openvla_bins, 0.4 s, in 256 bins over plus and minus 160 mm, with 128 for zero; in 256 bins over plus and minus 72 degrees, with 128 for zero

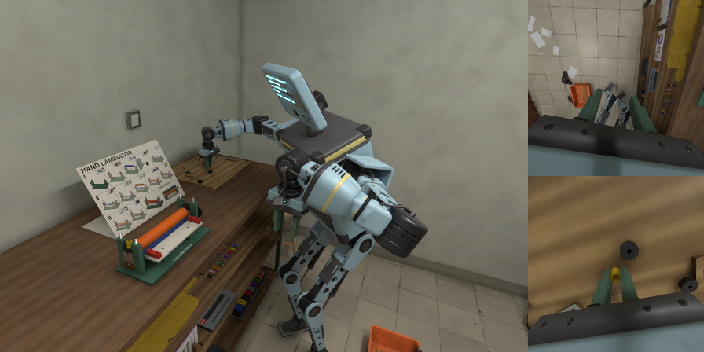R -328 -50 1773, -6 91 41, -49 33 -80, 16. L 63 158 878, -5 91 41, -80 -29 53, 48. Base. Camera 719, 5 -91 -41

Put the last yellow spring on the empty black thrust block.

131 105 103 128 128 128 1 128 128 128 128 128 128 112 128 128 128
